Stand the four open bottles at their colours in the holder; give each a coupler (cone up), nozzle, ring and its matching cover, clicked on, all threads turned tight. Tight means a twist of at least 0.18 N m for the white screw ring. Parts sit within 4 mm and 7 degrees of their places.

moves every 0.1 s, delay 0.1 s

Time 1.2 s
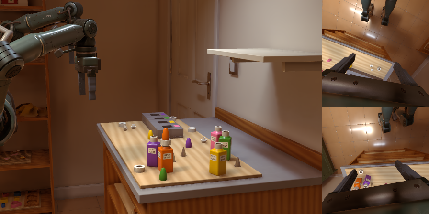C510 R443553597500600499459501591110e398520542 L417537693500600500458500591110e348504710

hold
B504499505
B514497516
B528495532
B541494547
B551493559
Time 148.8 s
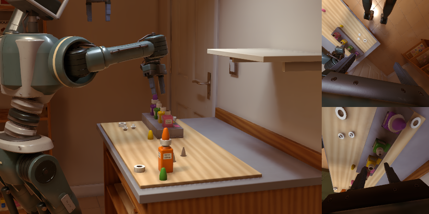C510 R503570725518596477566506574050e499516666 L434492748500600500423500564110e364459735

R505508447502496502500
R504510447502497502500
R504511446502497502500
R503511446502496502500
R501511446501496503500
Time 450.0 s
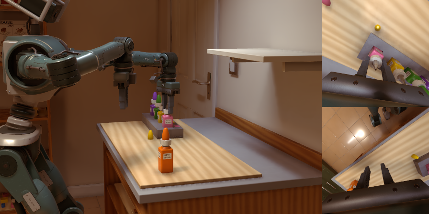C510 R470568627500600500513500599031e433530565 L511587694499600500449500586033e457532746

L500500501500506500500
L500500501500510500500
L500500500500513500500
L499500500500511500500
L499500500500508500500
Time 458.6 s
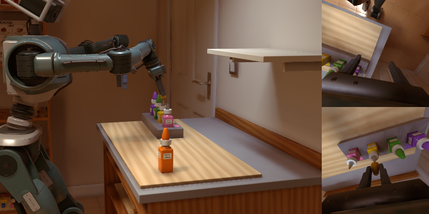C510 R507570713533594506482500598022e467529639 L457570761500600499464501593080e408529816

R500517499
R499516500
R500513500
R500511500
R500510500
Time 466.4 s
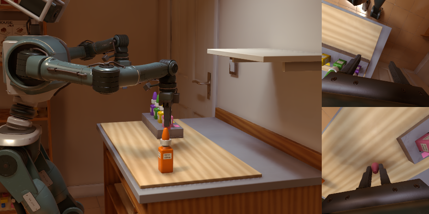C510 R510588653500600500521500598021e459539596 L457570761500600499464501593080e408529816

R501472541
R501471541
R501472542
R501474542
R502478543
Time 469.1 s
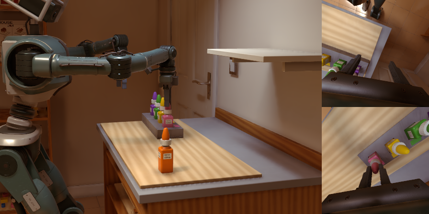C510 R511578692501600500521499598021e467532632 L457570761500600499464501593080e408529816

R500502500
R500497500
R500492500
R500491500
hold
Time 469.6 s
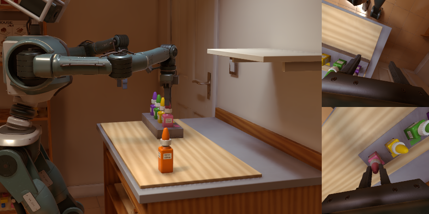C510 R512576692500600500521500598021e467532633 L457570761500600499464501593080e408529816

hold
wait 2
R500504500
R500508500500500500513
R499507500
hold
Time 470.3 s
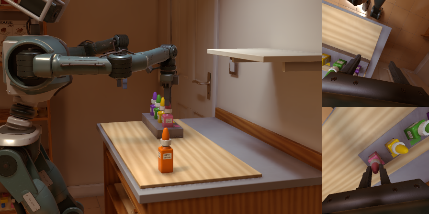C510 R512577692500600500521500598026e467532633 L457570761500600499464501593080e408529816

hold
hold
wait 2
R500488500
R499476499500500500540
R493471489500500500540
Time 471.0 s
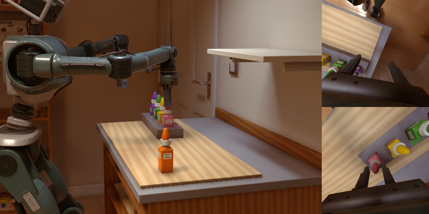C510 R511576692500600500521500598034e467531632 L457570761500600499464501593080e408529816

R486476477500499500540
R480485465500499500535
R476494458500499500500
R473499456500498501500e490498447
R473501456e486498448
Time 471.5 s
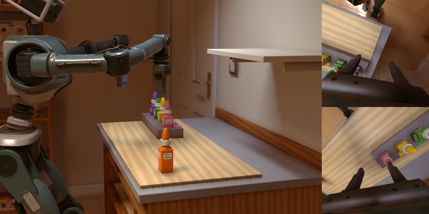C510 R503566679501600500520500598072e466528616 L457570761500600499464501593080e408529816

R473500455500498501500e483501450
R473501455e480502453
R473500455499499500500e477502455
R473500455499498500500
R473500455
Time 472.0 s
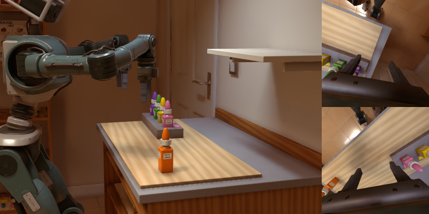C510 R488566655500600500517500599080e456528590 L457570761500600499464501593080e408529816

R474500455500498501500
R474500456
R475501458
R480504468499499501500
R488506480
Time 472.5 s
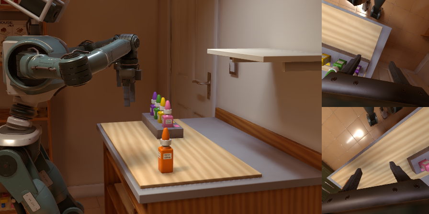C510 R474566632500600500514500599080e438530569 L457570761500600499464501593080e408529816

R495505491
R499502497500500500500
hold
hold
hold
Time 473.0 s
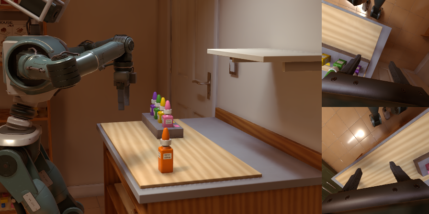C510 R471568627500600500513500599080e433530565 L457570761500600499464501593080e408529816

hold
hold
hold
hold
hold
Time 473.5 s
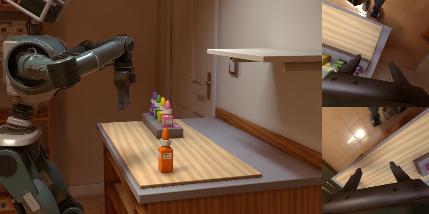C510 R471568627500600500513500599080e433530565 L457570761500600499464501593080e408529816

hold
hold
hold
hold
hold
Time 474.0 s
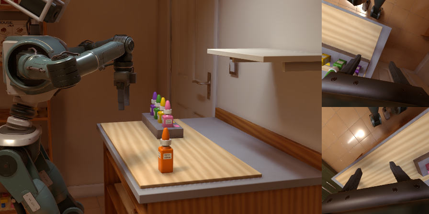C510 R471568627500600500513500599080e433530565 L457570761500600499464501593080e408529816

done
